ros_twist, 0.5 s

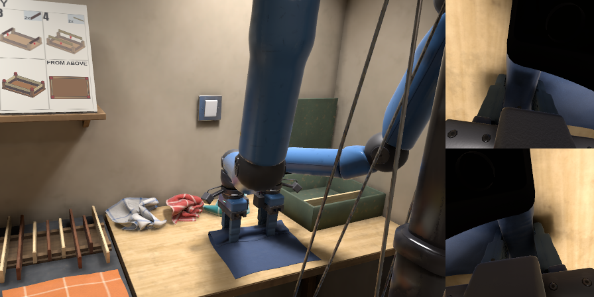R 447 -47 16, 0 0 -100, 100 -4 0, 39. L 452 76 15, 0 0 -100, -100 5 0, 39. Base. Camera -424 577 549, 85 -45 -26, -45 -89 5

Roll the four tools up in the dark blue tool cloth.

right_twist: {linear: {x: -0.002, y: 0.000, z: -0.001}, angular: {x: 0.00, y: 0.00, z: -0.01}}
right_gripper: {position: 0.050}
left_twist: {linear: {x: 0.000, y: 0.000, z: -0.001}, angular: {x: 0.00, y: 0.00, z: 0.01}}
left_gripper: {position: 0.050}
cmd_vel: {linear: {x: 0.000, y: 0.000}, angular: {z: 0.000}}
